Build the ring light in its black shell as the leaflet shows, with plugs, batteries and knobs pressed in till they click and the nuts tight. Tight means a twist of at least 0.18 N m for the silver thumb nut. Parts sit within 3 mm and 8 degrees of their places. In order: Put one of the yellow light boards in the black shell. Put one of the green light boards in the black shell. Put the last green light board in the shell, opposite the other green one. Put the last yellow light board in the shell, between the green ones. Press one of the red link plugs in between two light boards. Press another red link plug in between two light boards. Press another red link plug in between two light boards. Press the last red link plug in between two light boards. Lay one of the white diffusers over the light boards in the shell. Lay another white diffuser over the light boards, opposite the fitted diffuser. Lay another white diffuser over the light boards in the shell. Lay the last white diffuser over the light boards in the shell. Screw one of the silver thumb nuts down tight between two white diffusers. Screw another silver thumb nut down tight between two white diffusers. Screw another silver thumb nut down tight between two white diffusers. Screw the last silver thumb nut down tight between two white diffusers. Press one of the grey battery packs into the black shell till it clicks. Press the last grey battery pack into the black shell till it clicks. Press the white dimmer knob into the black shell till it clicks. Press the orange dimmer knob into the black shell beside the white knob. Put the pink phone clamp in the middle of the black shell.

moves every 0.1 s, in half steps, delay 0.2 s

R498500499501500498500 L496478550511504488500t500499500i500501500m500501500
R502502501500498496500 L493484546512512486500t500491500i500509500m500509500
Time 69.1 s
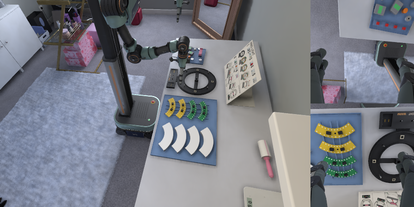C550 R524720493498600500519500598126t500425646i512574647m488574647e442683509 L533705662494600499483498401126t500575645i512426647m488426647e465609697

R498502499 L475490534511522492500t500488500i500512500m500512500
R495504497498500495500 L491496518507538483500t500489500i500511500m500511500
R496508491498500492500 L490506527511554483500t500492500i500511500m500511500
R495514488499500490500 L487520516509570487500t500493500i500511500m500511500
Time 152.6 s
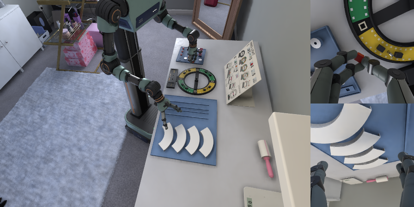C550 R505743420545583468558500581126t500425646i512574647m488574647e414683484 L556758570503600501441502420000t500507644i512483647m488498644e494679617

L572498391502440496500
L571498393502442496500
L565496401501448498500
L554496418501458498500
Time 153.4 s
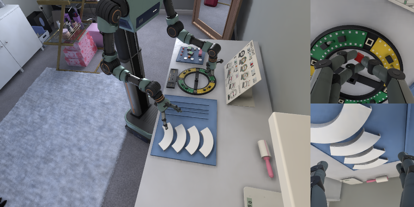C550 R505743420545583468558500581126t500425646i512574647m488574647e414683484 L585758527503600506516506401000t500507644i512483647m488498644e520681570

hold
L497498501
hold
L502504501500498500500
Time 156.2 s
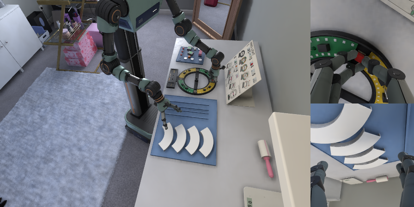C550 R504743420545583468558500581126t500425646i512574647m488574647e414683484 L589771524502600509526508404000t500507644i512484647m488499644e532674561

hold
L499498502
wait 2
Lt500494498i500510497m500503499
Lt500499500i500502500m500501500
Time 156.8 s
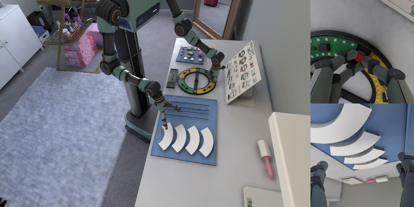C550 R505743420545583468558500581126t500425646i512574647m488574647e414683484 L589770524501600509526508404000t500508645i512484647m488499644e532675561

Lt500501500i500499500m500499500
Lt500502500i500498500m500497500
Lt500504500i500497500m500496500
Lt500508500i500494500m500489501
Lt500515500i500490499m500480502
Lt500517500i500493499m500478502
Lt500515501i500499500m500488502
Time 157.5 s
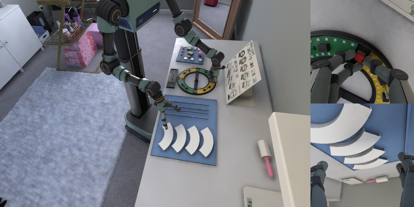C550 R505743420545583468558500581126t500425646i512574647m488574647e414683484 L589771524501600509526508404015t500515644i512477647m488489645e532675561

Lt500510501i500504500
Lm500500501
Lt500507501i500501500m500499500
Lt500496500i500504499m500504499
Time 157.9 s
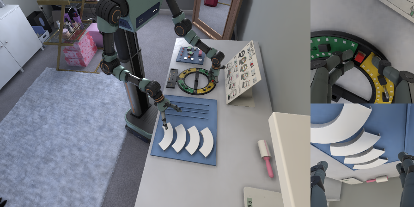C550 R505743420545583468558500581126t500425646i512574647m488574647e414683484 L589770524501600509526508404033t500527644i512476647m488477646e532675561

Lt500489498i500508498m500508498
Lt500485496i500510497m500511497
Lt500487496i500509497m500510497
Lt500505503i500495502m500494502
Lt500509504i500492502
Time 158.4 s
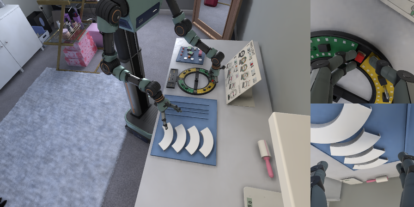C550 R505743420545583468558500581126t500425646i512574647m488574647e414683484 L589771525501600509526509404014t500516642i512483645m488485644e532675561

L497492501i500490503
L496488503i500496501
L499474502i500499500
L499452502i500502499
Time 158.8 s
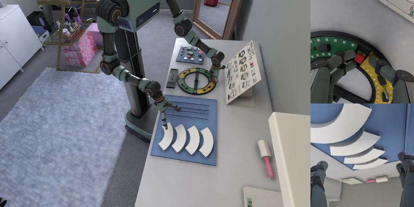C550 R505743420545583468558500581126t500425646i512574647m488574647e414683484 L589770524501600509526509404025t500521645i512478647m488480646e532675561

L499436511500504500500
L493426537500518500500i500501500
L488432569499534502500
L484460601497552501500
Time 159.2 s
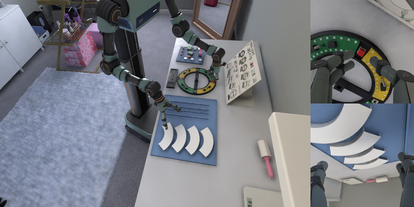C550 R505743420545583468558500581126t500425646i512574647m488574647e414683484 L589759526502600509524508403028t500523645i512478646m488478647e525679568

L483488620496564503500
L482498631498572504500
L483498634498576504500
L482500631498578504500
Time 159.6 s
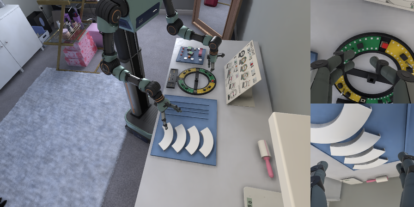C550 R505743420545583468558500581126t500425646i512574647m488574647e414683484 L586752547504600506484506401028t500523645i512478647m488478647e518683592

L481500628498578504500
L481498624498576504500
L482498627498578504500
L481498628498578504500
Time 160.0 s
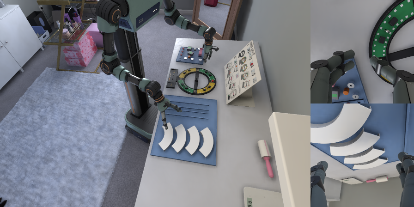C550 R505743420545583468558500581126t500425646i512574647m488574647e414683484 L582752575504600502432504426028t500523645i512478647m488478647e516675622

L482498627501574503500
L483498625501570503500
L483498620500566504500
L484498605501554503500
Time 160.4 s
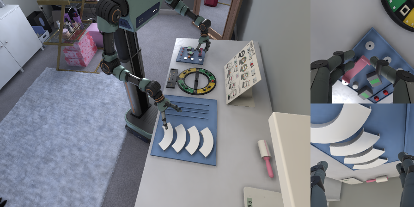C550 R505743420545583468558500581126t500425646i512574647m488574647e414683484 L579752603502600500403502475028t500523645i512478647m488478647e520654646

L488498582501540503500
L489498558501528503500
L493496537500516500500
L495498518500508500500
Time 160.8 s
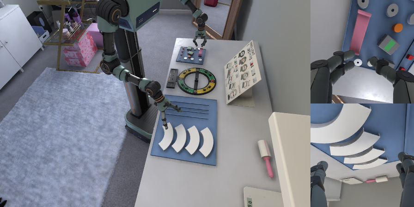C550 R505743420545583468558500581126t500425646i512574647m488574647e414683484 L576752622500600500400500509028t500523645i512478647m488478647e524642653

L497498505
hold
hold
hold
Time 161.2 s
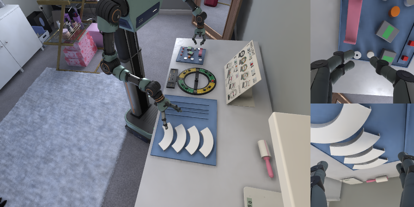C550 R505743420545583468558500581126t500425646i512574647m488574647e414683484 L575752627500600500401500517028t500523645i512478647m488478647e526638655

hold
L496498498
hold
L496498498
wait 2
L500498484501494498500t500499500i500502500m500502500
L502498467501486498500t500498500
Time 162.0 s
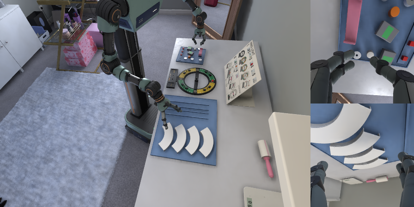C550 R505743420545583468558500581126t500425646i512574647m488574647e414683484 L575752627500600500401500517028t500523645i512478647m488478647e526638655

L505498444500476500500t500493498i500506498m500506498
L509498423500466500500t500498500i500502500m500502500
L511500399500452500500t500494498i500506499m500505499
L513500382500440500500t500499500i500501500m500500501
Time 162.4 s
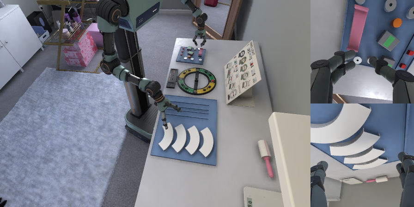C550 R505743420545583468558500581126t500425646i512574647m488574647e414683484 L576752620500600500400500506023t500520645i512480646m488480646e524643653

L516500373500432500500t500502501i500499501m500499501
L517498371501428498500i500497501
L515498372501426498500
L515500372500424500500m500499500
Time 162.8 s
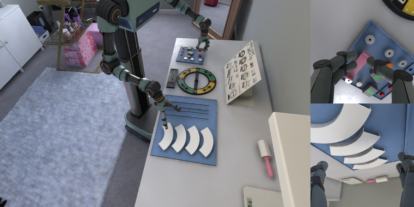C550 R505743420545583468558500581126t500425646i512574647m488574647e414683484 L580753593500600500409500459019t500518645i512483646m488482647e519668632

L515500374500424500500
L515500374501426498500
L514500376501428498500
L515500372498426499500
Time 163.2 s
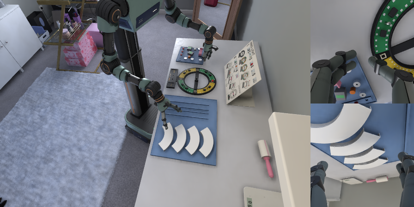C550 R505743420545583468558500581126t500425646i512574647m488574647e414683484 L584753565500600500445500417022t500520645i512481647m488481647e519681605

L516500373498428499500
L515500379500434500500
L511506404501450498500
L508516430501464498500
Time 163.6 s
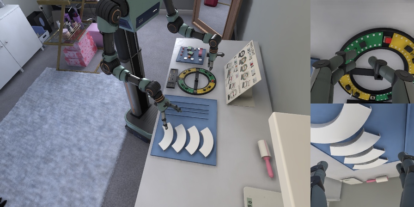C550 R505743420545583468558500581126t500425646i512574647m488574647e414683484 L587753541500600500490500401022t500520645i512481647m488481647e521683584

L502526467500480500500
L500528491498494499500
L499518502
L498504504
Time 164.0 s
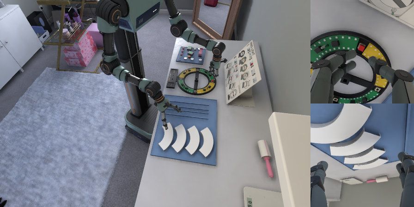C550 R505743420545583468558500581126t500425646i512574647m488574647e414683484 L589758525500600501518501402022t500520645i512481647m488481647e526679569

hold
hold
hold
hold
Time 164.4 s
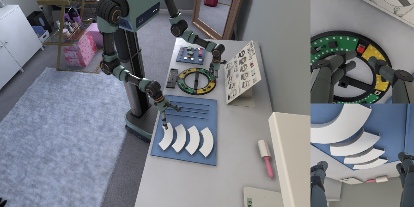C550 R505743420545583468558500581126t500425646i512574647m488574647e414683484 L589759525500600500518500402022t500520645i512481647m488481647e526679569

L501500503
hold
L501498503
hold
hold
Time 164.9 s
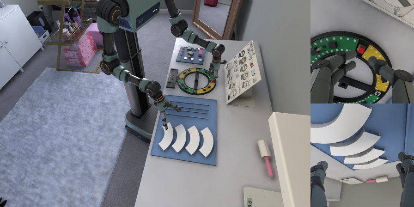C550 R505743420545583468558500581126t500425646i512574647m488574647e414683484 L589760525500600500518500402022t500520645i512481647m488481647e526679569

hold
L499506502
L497516501
L497524501
L497530501
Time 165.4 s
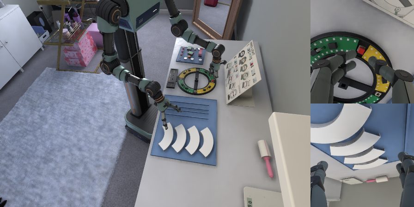C550 R505743420545583468558500581126t500425646i512574647m488574647e414683484 L589761525500600500518500402022t500520645i512481647m488481647e527679569

L500530500
L500528500
L499518502
L499510502
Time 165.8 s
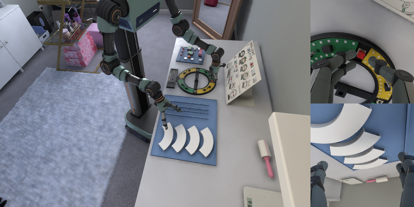C550 R505743420545583468558500581126t500425646i512574647m488574647e414683484 L589767525500600500518500402022t500520645i512481647m488481647e529678567

hold
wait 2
Lt500495500i500505500m500505500
hold
Lt500495500i500505500m500505500
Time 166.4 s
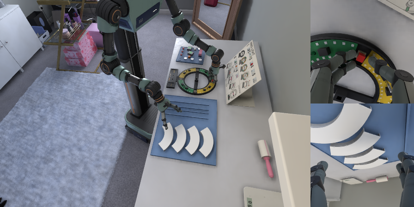C550 R505743420545583468558500581126t500425646i512574647m488574647e414683484 L589770525500600500518500402022t500520645i512481647m488481647e530677567

Lt500495500i500506500m500506500
Lt500495500i500506500m500506500
Lt500495500i500501500m500506500
Lt500501500m500506500
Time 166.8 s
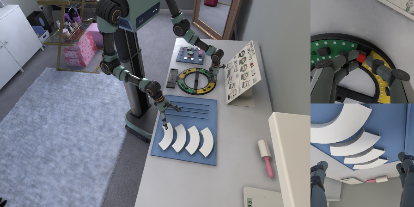C550 R505743420545583468558500581126t500425646i512574647m488574647e414683484 L589770525500600500518500402009t500514646i512487647m488488647e530677567

L497500501m500506500
Lt500494497i500508497m500504498
Lt500487495i500512496m500506496
hold
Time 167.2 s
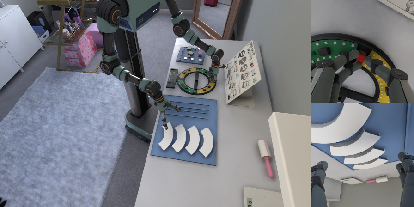C550 R505743420545583468558500581126t500425646i512574647m488574647e414683484 L589770525500600500518500402006t500514646i512486647m488494647e530677567

Lt500490496i500512496
Li500513495m500502499
hold
hold
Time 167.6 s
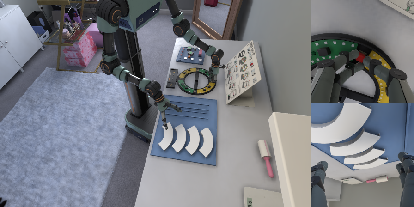C550 R505743420545583468558500581126t500425646i512574647m488574647e414683484 L589770525500600500518500402001t500510645i512486648m488497644e530677567

L499490502
L497478501503500499500
L497456501506500497500
L496442500507498495500
L488450496506496497500i500515494
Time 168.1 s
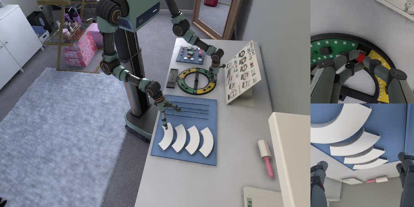C550 R505743420545583468558500581126t500425646i512574647m488574647e414683484 L589767525501600502518502402001t500510645i512486648m488497644e527678567

L482470495505494498500t500490496i500516494m500503499
L488486498503494499500t500489495i500516493
hold
hold
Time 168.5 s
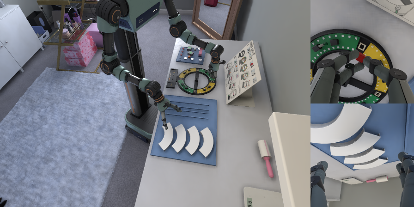C550 R505743420545583468558500581126t500425646i512574647m488574647e414683484 L587758525503600506521505402001t500510645i512487647m488497644e523680567

hold
L505508503501500498500
L510520503499498497500
L512534504
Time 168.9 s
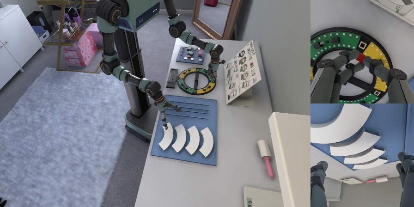C550 R505743420545583468558500581126t500425646i512574647m488574647e414683484 L587758525503600506522505403001t500510645i512487647m488497645e523680567

L507540504
L503532504499500497500t500488495i500517493
L501522503t500487494i500517492
L499510502
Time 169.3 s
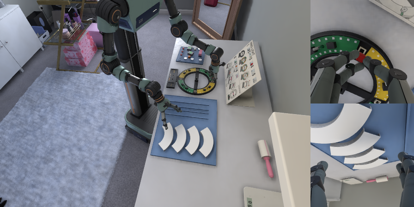C550 R505743420545583468558500581126t500425646i512574647m488574647e414683484 L589765525504600506523505403001t500510645i512487647m488497644e526678566

hold
hold
L499500502499498502500
L499502502
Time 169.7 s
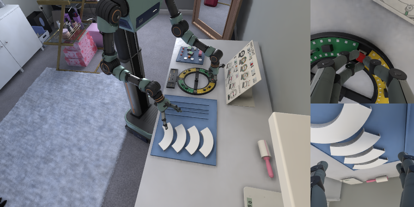C550 R505743420545583468558500581126t500425646i512574647m488574647e414683484 L589768525505600506523504403000t500510645i512487647m488497645e527678565

L500506500501498503500
L499508502501500503500
L499508502
L499508502
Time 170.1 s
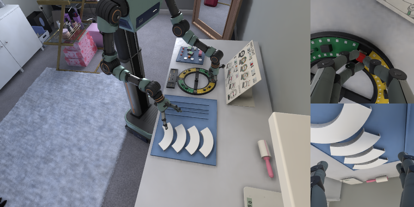C550 R505743420545583468558500581126t500425646i512574647m488574647e414683484 L589770525503600506524505403000t500510645i512487647m488497645e529677564

L497506501
hold
L499500502i500518492m500502499
L499496502
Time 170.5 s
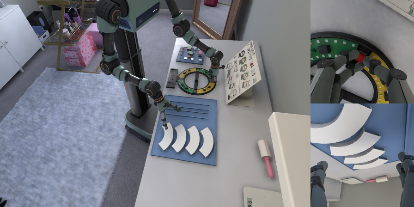C550 R504743420545583468558500581126t500425646i512574647m488574647e414683484 L589770525503600506524505403000t500509644i512487647m488497644e530676564

hold
hold
hold
Lt500490496i500515494
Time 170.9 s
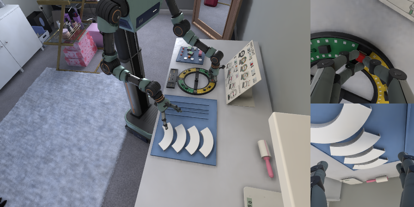C550 R505743420545583468558500581126t500425646i512574647m488574647e414683484 L589770525503600506524505403000t500509645i512487647m488497645e530677564

Lt500496499i500506498m500501500
L499498502t500501500i500499500m500499500
Lt500502500i500498500m500498500
Lt500503500i500497500m500496500
Lt500504500i500496500m500495500
Lt500511500i500490499m500483501
Li500494499
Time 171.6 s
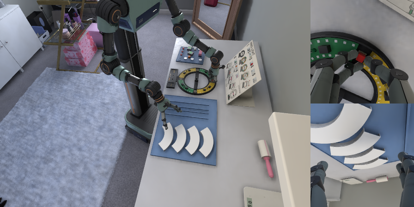C550 R505743420545583468558500581126t500425646i512574647m488574647e414683484 L589770525503600506523505403006t500512645i512484648m488495645e530677564

Li500497499m500488501
Lm500494501
Lm500496501
Lm500497501
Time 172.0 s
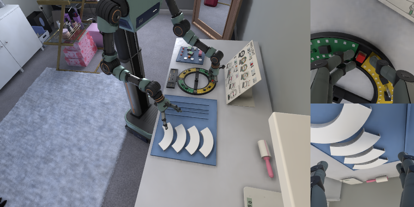C550 R505743420545583468558500581126t500425646i512574647m488574647e414683484 L589770525503600506524505403026t500522645i512478647m488480646e530677564

L499496502
L499490502m500497501
L497482501m500499500
L497462501m500501500
L497442505
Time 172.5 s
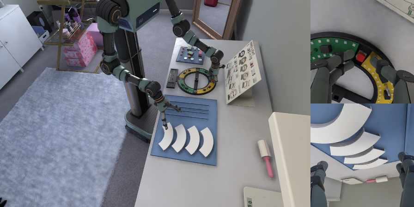C550 R505743420545583468558500581126t500425646i512574647m488574647e414683484 L589768525503600506524505403028t500523645i512478646m488477647e529677565

L494428528500512500500
L491428559499528502500
L487452591499548502500
L485480617499562502500
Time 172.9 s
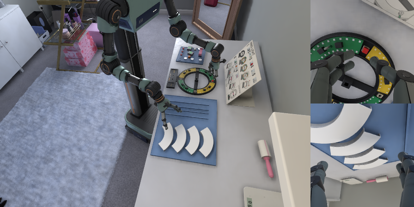C550 R505743420545583468558500581126t500425646i512574647m488574647e414683484 L588756529504600505517505402028t500523645i512478646m488478646e524680569

L481496628498570504500
L483500629498572504500
L483500625499574502500
L481500628499578502500
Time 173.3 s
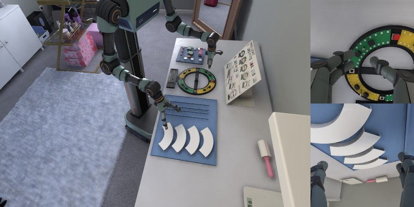C550 R505743420545583468558500581126t500425646i512574647m488574647e414683484 L585752557504600502465503406028t500523645i512478646m488478646e517682599

L483498625499576502500
L483498625501576503500
L483498625501574503500
L482500627501574503500
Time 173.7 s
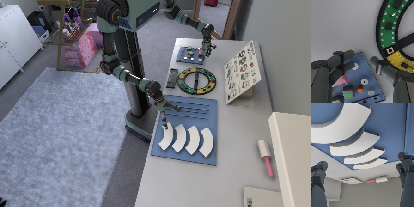C550 R505743420545583468558500581126t500425646i512574647m488574647e414683484 L581752584503600500419502441028t500523645i512478646m488478646e517671628

L482498627501572503500
L480498626501570503500
L484498610501558503500
L487498588502544501500
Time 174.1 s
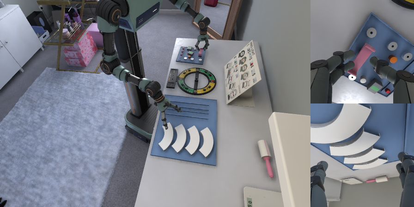C550 R505743420545583468558500581126t500425646i512574647m488574647e414683484 L578752608501600499401501484028t500523645i512478646m488478646e520656645

L491498563500530500500
L492498544500518500500
L496498520502508501500
L496498507
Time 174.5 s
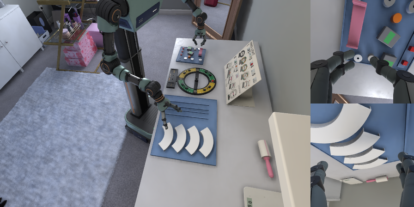C550 R505743420545583468558500581126t500425646i512574647m488574647e414683484 L576752626500600499401500515028t500523645i512478646m488478646e526638654

L497498501500500500500
hold
hold
hold
